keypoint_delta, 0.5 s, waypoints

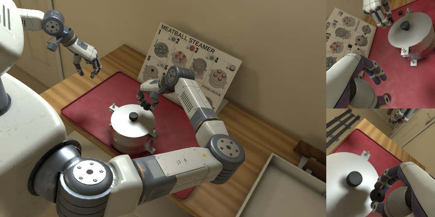R 39 789 787, 0 100 1, -77 0 64, 21, tips 15 30 124, 24 67 125, 6 65 125, -10 42 56, -22 42 51. L -202 746 891, 0 100 0, -100 0 1, 25, tips 15 -27 125, 24 -67 126, 6 -67 125, -10 -40 66, -21 -39 59. Base. Camera 952, 9 71 70, 99 -12 0

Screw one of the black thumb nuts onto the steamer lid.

R402501520492499518506499481t502515496i499492498m500493497r500499501l501499501 L500500500495500500504500500t500501500i500500500m500500500r500500499l500500500 B500500500
